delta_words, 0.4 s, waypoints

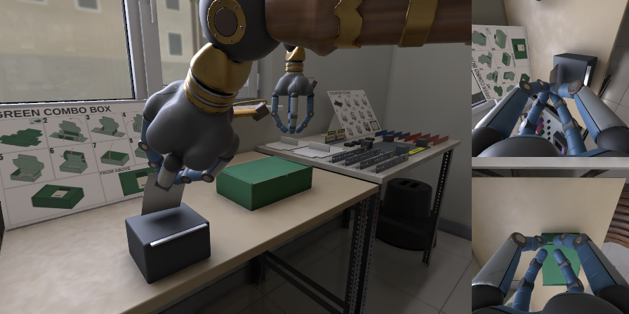R 189 133 877, 0 100 -1, -13 -1 -99, 23, tips 0 -22 179, 21 0 179, 0 21 179, -22 0 179. L -110 138 411, -42 72 55, 87 49 3, 2, tips 0 10 177, 11 -1 178, 1 -12 178, -9 -1 178. Base. Camera 1067, 0 26 97, 100 1 0

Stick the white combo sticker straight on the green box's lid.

R right 0 tipaway 0 close 1t500500500i500500500m500500500r500500500 L right 29 up 35 away 73 tipnear 2 tipright 1 close 2t500492495i486500491m500513492r515501491 B500500500
